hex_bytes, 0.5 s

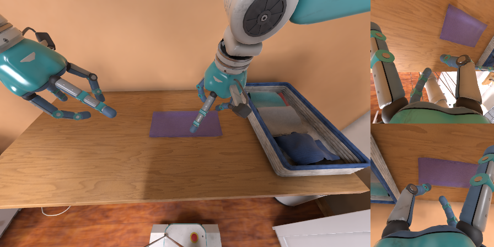R 77 226 270, -3 96 26, -80 -18 57, 28, tips 0 -12 123, 98 0 106, 0 30 123, -98 0 106. L -199 183 206, 31 94 12, 43 -25 86, 28, tips 0 29 123, 98 0 107, 0 -12 123, -99 0 106. Base. Head 0 48. Camera 353, 0 74 67, 100 0 0

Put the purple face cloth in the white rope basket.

83997A84A89E962431C6F80080080080080080080080080080080080090A73666B8598708ADC74800800800800800800800800800800800800800800800800800
